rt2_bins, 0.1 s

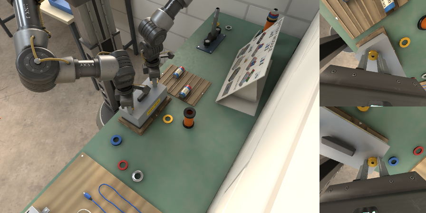R 422 -214 923, 0 0 -100, 78 -62 0, 27. L 391 -41 923, 0 0 -100, 82 -57 0, 25. Base. Camera 926 -483 1708, -43 38 -82, 70 71 -4

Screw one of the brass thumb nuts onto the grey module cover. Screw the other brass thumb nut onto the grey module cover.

0 128 128 128 128 128 86 255 128 128 128 128 128 87 255 128 128 128
